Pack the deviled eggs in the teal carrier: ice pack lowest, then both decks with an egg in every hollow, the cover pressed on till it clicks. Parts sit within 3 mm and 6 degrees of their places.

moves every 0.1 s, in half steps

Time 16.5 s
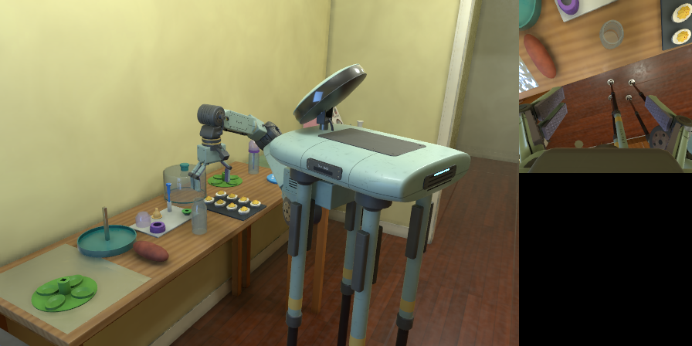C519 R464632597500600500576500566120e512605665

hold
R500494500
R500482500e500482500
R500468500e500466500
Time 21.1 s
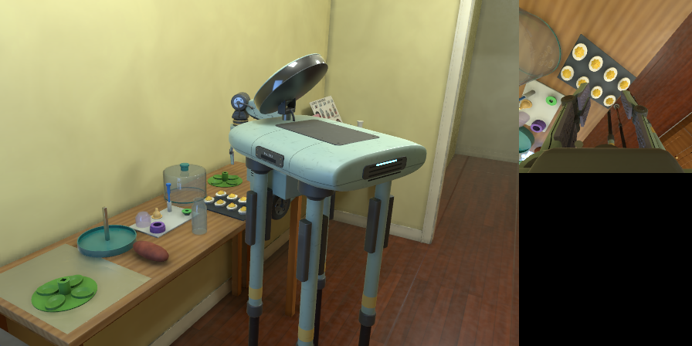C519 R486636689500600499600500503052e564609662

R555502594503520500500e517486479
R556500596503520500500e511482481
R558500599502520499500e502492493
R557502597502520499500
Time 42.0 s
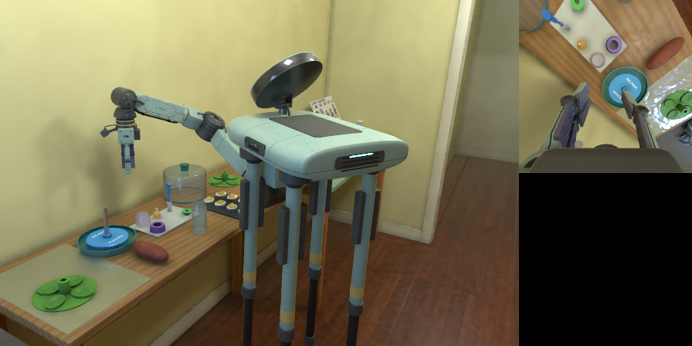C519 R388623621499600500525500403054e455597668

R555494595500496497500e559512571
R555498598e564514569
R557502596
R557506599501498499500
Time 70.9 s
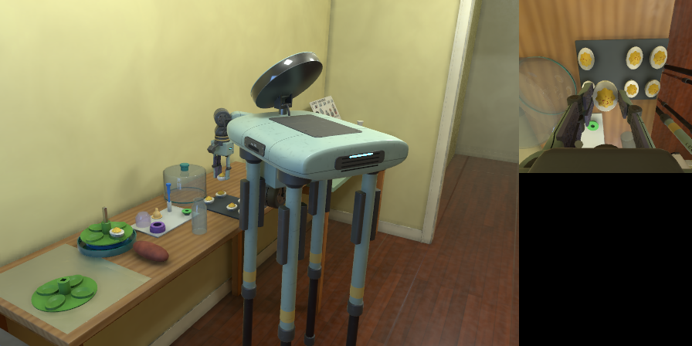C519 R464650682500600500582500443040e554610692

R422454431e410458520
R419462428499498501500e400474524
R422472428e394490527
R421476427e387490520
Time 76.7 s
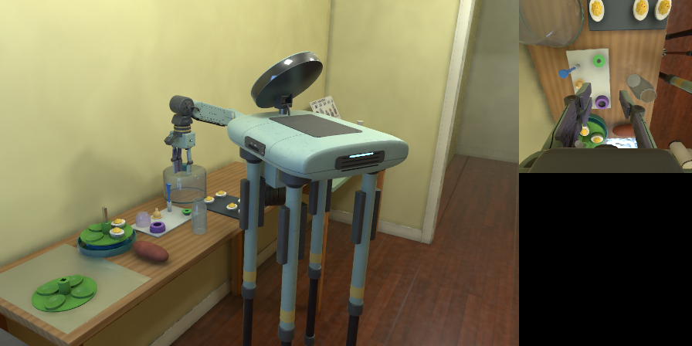C519 R431633643499600500583501444046e498606699

R589506566e624510517
R592508566500502497500e632508507
R589510564501504499500e632510498
R588514565e632512487
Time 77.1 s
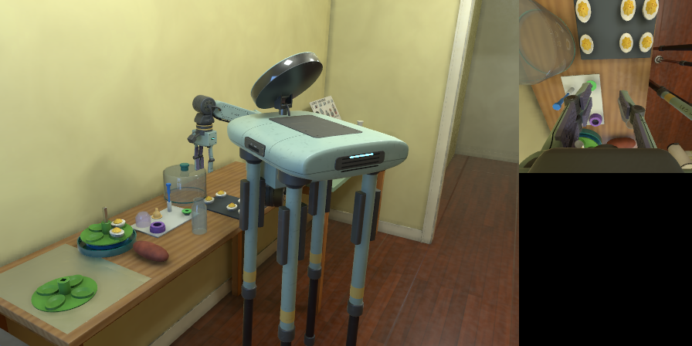C519 R453635658499600500581501442046e525609701

R586518564499502499500e634506470
R588522565499502499500e640504456
R583526561e624506449
R583536561501502499500e623504436
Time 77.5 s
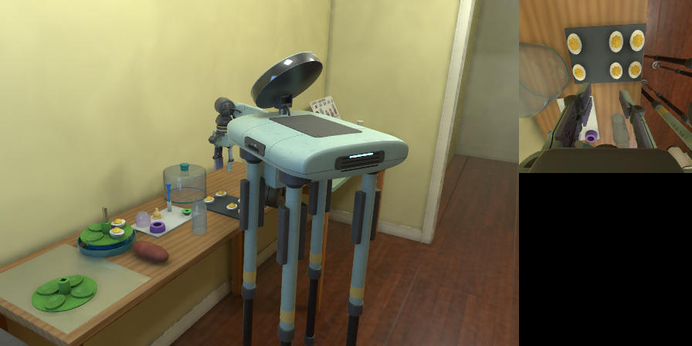C519 R471639672499600500581500441046e553611693

R578548558501504499500e607514438
R571560551e590522441
R555572541500502500500e569526450
R540576528e548534469
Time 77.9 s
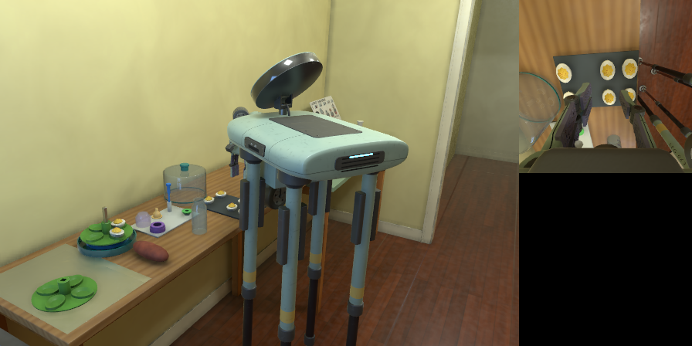C519 R486652683500600500580500439046e573615681

R520564514501502499500
R508548506
R501524501
hold
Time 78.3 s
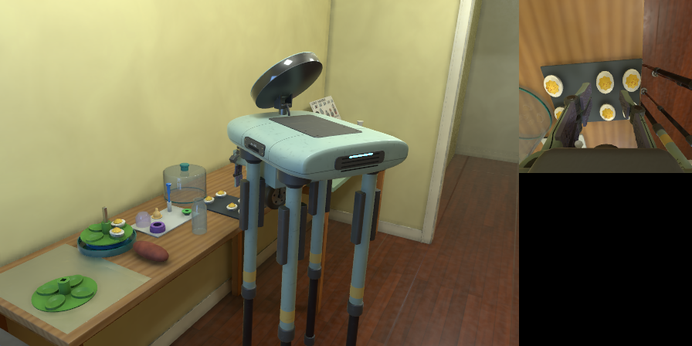C519 R489662685500600500579500439046e577621679

hold
hold
hold
R500516500500498500504
R501536501500496500500
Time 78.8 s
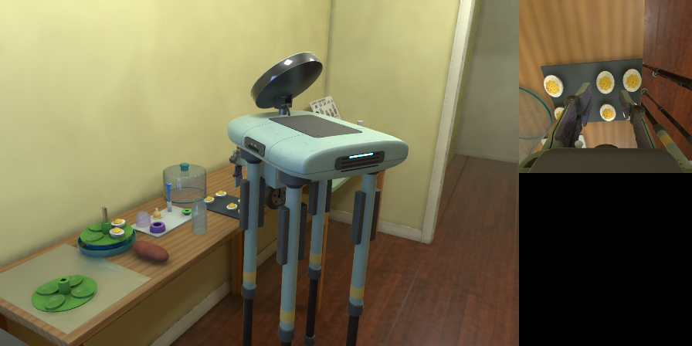C519 R488662685500600500579500439046e577621680

R501550501500494500500
R501554501
R500548500500496500500
R500540500
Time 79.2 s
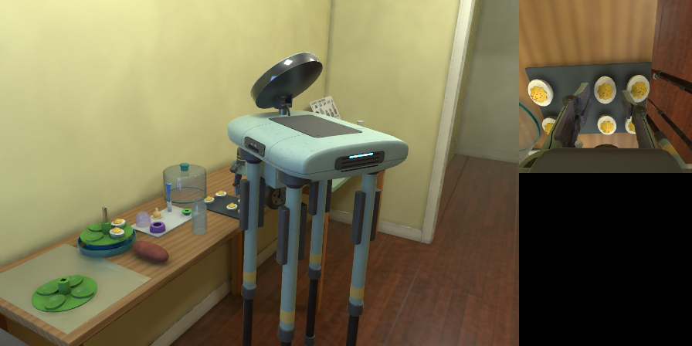C519 R489674685500600500581500442050e578627680

R500532500
R500524500
R500512500
R500504500
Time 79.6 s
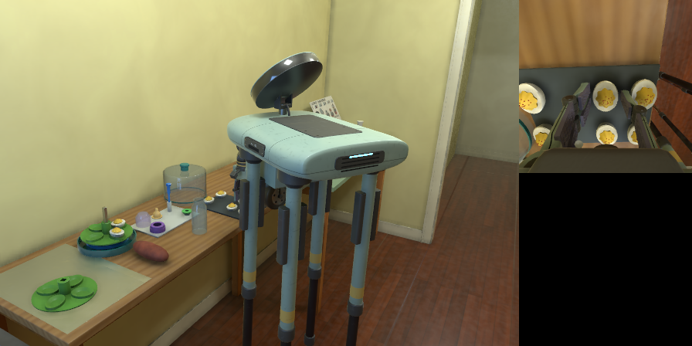C519 R489679685500600500582500442050e578630681

hold
hold
R500500500500500500489
hold
hold
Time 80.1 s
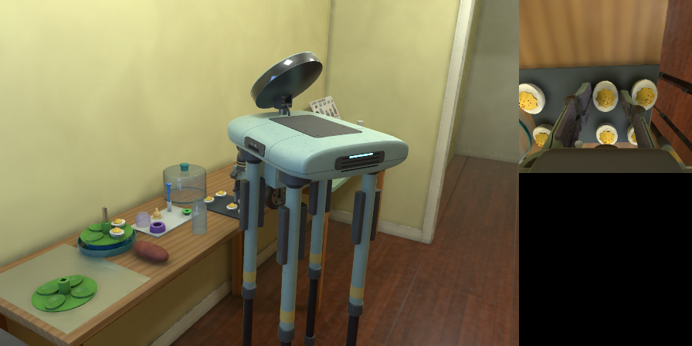C519 R489679685500600500582500442044e578630681

hold
hold
hold
R500486500
R500464500
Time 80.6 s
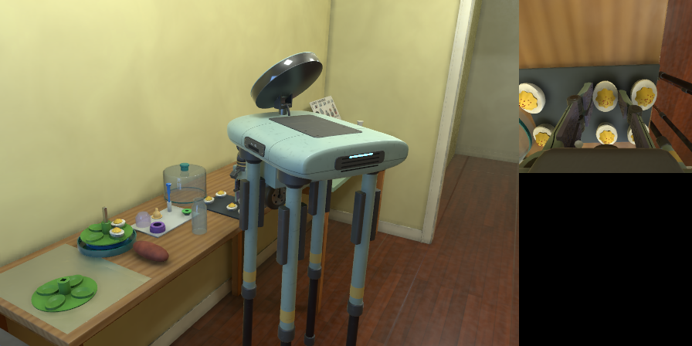C519 R489678685500600500582500442040e578629681

R496438496
R490414490
R476404482
R459408467e455428514
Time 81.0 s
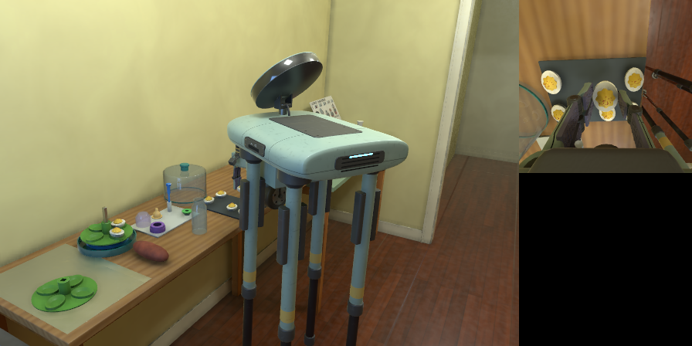C519 R486662683500600500582500442040e574620681

R445420453e443424517
R435432443500498500500e432426520
R428442439e422428518
R421452435499498501500e408446530
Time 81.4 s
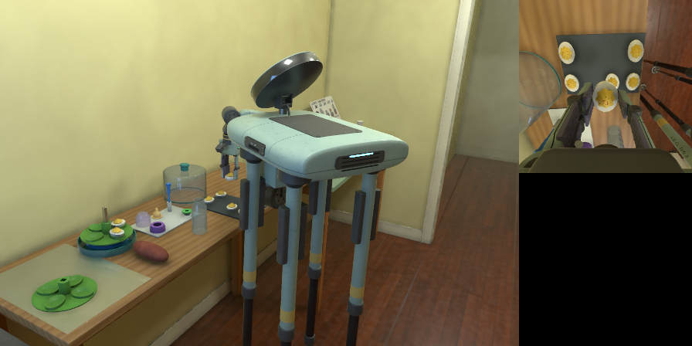C519 R473646672500600501582500443040e560604685

R419460434e390478548
R418466432e377488550
R417470431e366494544
R418472429500498500500e360498535
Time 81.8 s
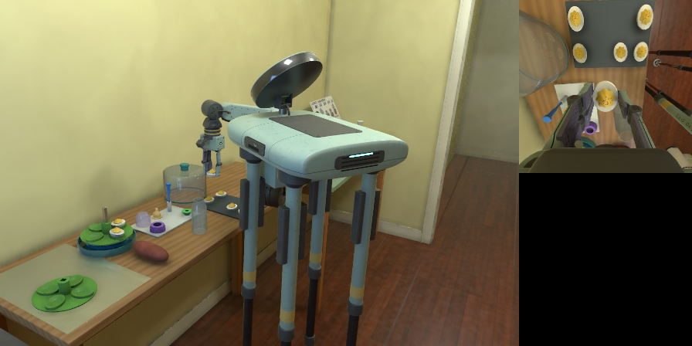C519 R456639657500600500582500443040e535599694

R418474429e357500521
R417476431499498501500e366494504
R415474429e366496493
R415474429e374490479
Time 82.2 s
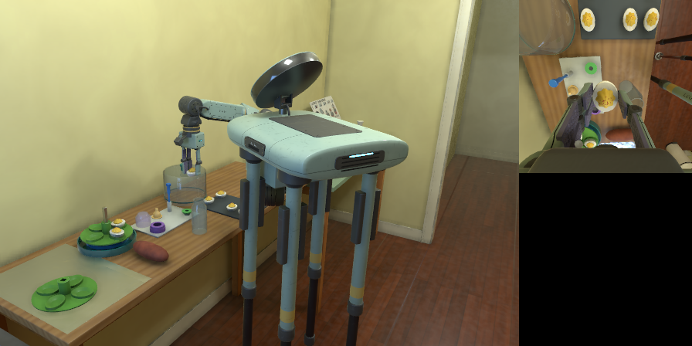C519 R438633642500600500583500444040e505598696

R418474432e377496470
R418472429500498500500e387488458
R417472431e391494451
R417472431500498503500e394498445
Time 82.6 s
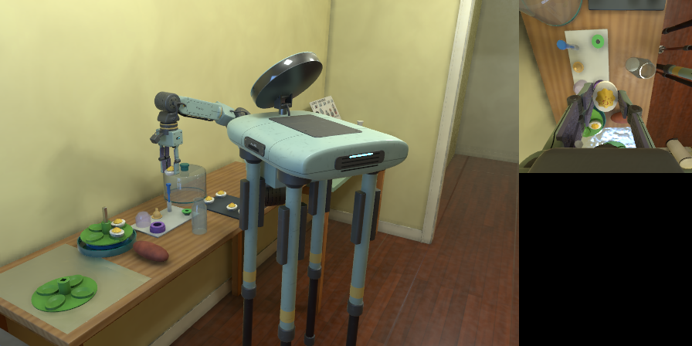C519 R423628629501600500584499445040e480596687

R415476429500498503500e405494436
R414480431
R414484431
R415490432500498503500
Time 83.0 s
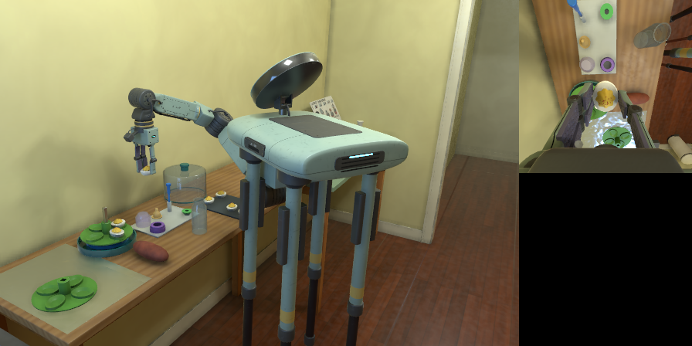C519 R405623614501600500584499446040e461594672

R414498431
R409508429
R411518431500498503500
R412526435
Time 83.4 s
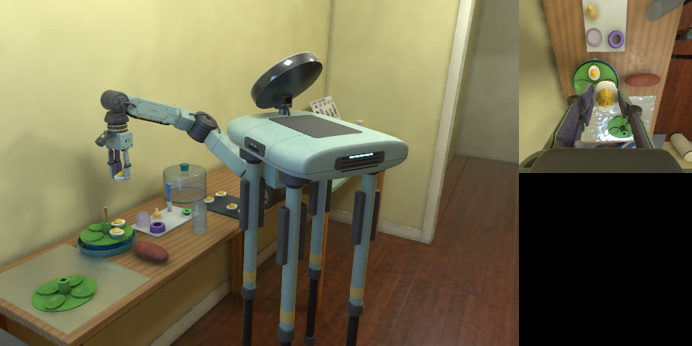C519 R384624597501600500585499447040e447595653

R417536439500498503500
R421550441
R435566452500498503500
R450582465
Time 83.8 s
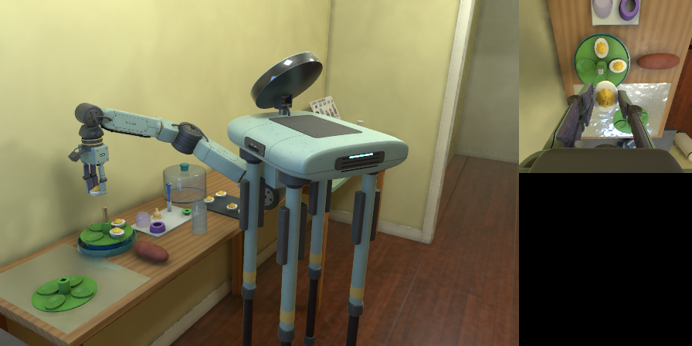C519 R368634584501600501585500448040e436602636

R469592483499498501500
R486598494
R494588500
R499564501
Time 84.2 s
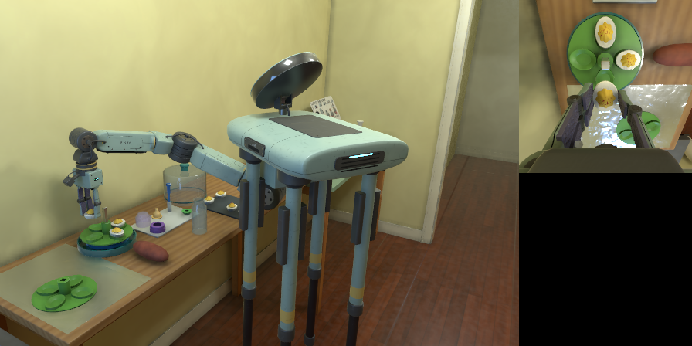C519 R364653582501600500586500448040e432611638

R500538500499498501500
hold
R499502501
hold
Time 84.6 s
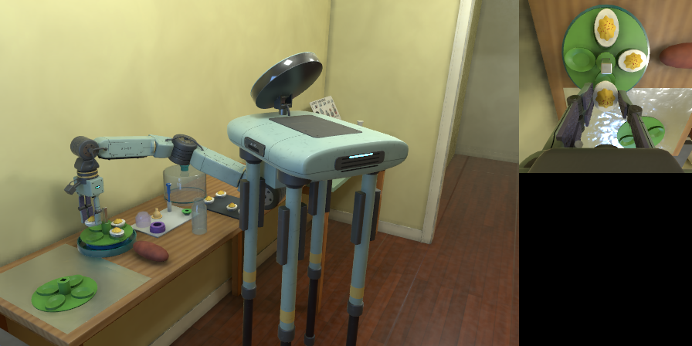C519 R364658582500600500586500449040e432613640

R500500500
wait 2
R500518500
R500538500
R501548501
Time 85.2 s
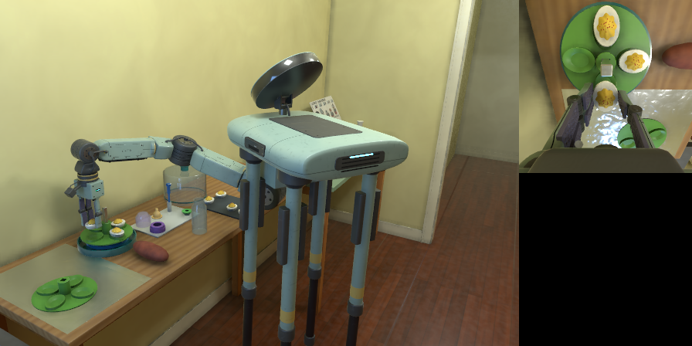C519 R364662582500600500586500449040e432615641

R501544501
R500534500
R500524500500500500509
R500514500
